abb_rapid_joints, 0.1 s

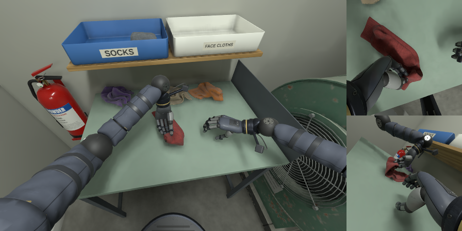R joints 43 62 -68 96 -39 35 92, 497 -178 853, 16 47 -87, 28 82 50, 56, tips 15 11 124, 21 82 125, 4 82 125, -12 83 122, -27 85 109. L joints 53 5 -46 69 54 -114 63, 490 7 870, -77 -23 -59, -57 -16 80, 0, tips 13 -42 123, 20 -54 125, 5 -55 125, -13 -48 122, -27 -50 110. Torso joints 691. Base. Head 0 49. Camera 129 0 1400, 66 0 -75, 0 -100 0
T_ROB_R: MoveAbsJ [43.1,61.6,-67.8,95.6,-38.8,35.5,91.9], vmax, fine, tool0;
T_ROB_R: g_MoveTo 56.1;
T_ROB_R: Set_thumb [15.0,11.1,124.2];
T_ROB_R: Set_index [20.8,82.2,125.4];
T_ROB_R: Set_middle [3.9,82.3,125.4];
T_ROB_R: Set_ring [-12.3,82.9,121.9];
T_ROB_R: Set_little [-27.4,85.0,109.0];
T_ROB_L: MoveAbsJ [52.6,5.1,-45.8,69.3,54.5,-113.6,63.0], vmax, fine, tool0;
T_ROB_L: g_MoveTo 0.0;
T_ROB_L: Set_thumb [12.6,-42.0,122.9];
T_ROB_L: Set_index [20.3,-54.4,125.4];
T_ROB_L: Set_middle [4.5,-54.7,125.4];
T_ROB_L: Set_ring [-12.8,-47.9,122.0];
T_ROB_L: Set_little [-27.4,-50.1,109.6];
Set_torso [691.2];
Set_base [0.0,0.0,0.0];
Set_head [0.0,48.6];

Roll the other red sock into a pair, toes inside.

T_ROB_R: MoveAbsJ [43.3,61.7,-67.8,95.8,-38.8,35.5,92.2], vmax, fine, tool0;
T_ROB_R: g_MoveTo 55.7;
T_ROB_R: Set_thumb [15.1,11.6,124.2];
T_ROB_R: Set_index [20.7,82.3,125.4];
T_ROB_R: Set_middle [4.0,82.8,125.0];
T_ROB_R: Set_ring [-12.3,83.1,121.9];
T_ROB_R: Set_little [-27.4,84.7,108.7];
T_ROB_L: MoveAbsJ [52.3,6.5,-49.0,71.7,54.6,-111.0,64.8], vmax, fine, tool0;
T_ROB_L: Set_thumb [20.1,-74.0,105.2];
T_ROB_L: Set_index [19.7,-33.9,115.7];
T_ROB_L: Set_middle [4.9,-43.4,119.7];
T_ROB_L: Set_ring [-12.8,-48.2,122.0];
T_ROB_L: Set_little [-27.3,-50.1,109.6];
Set_torso [689.0];
Set_head [0.1,48.5];
